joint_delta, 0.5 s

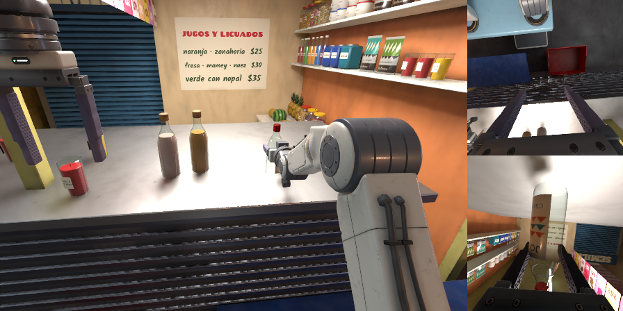R joints 4 33 95 0 -28 0, 979 -232 104, 98 -7 -18, 7 100 0, 53. L joints 4 1 64 0 114 -4, 574 204 279, 0 0 -100, 0 100 0, 80. Torso joints 876. Camera 252 -10 416, 90 -9 -42, -10 -99 0

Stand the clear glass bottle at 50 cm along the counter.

R500502500500499500520
